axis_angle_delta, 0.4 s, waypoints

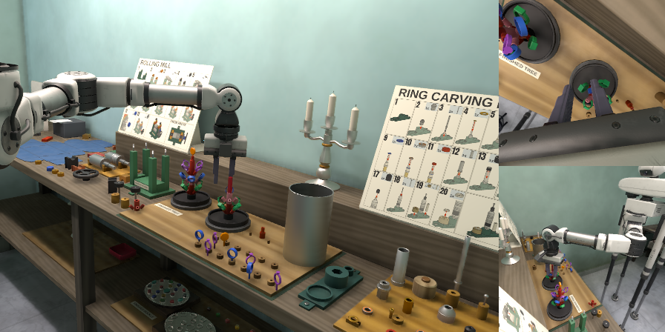R 815 -41 121, 4 4 -100, 63 -77 -1, 29. Camera -34 -705 461, 80 54 -27, 58 -81 7

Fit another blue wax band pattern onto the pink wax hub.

position: -0.3 0.1 0.3; rotation: -0.15 -0.99 -0.06 0.4
